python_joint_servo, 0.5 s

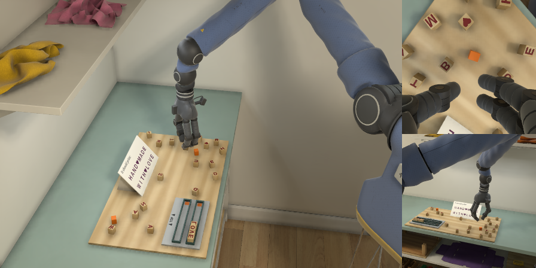R joints 10 118 -40 112 -52 18 12, 434 -773 882, 3 5 -100, -6 100 5, 23, tips 0 -23 177, 15 22 178, -15 22 178. Torso joints 621. Base. Camera 1017 576 1920, -36 -74 -57, -90 43 1
arm.servo_j([0.183, 2.059, -0.698, 1.953, -0.906, 0.307, 0.202])
arm.gripper.move(0.023)
arm.move_thumb(0.000, -0.023, 0.177)
arm.move_index(0.015, 0.022, 0.178)
arm.move_middle(-0.015, 0.022, 0.178)
torso.move(0.621)
base.move(0.000, 0.000, 0.000)

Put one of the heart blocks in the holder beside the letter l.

arm.servo_j([0.255, 2.052, -0.860, 1.786, -0.885, 0.344, 0.433])
arm.gripper.move(0.022)
arm.move_index(0.015, 0.021, 0.178)
arm.move_middle(-0.015, 0.021, 0.178)
torso.move(0.620)
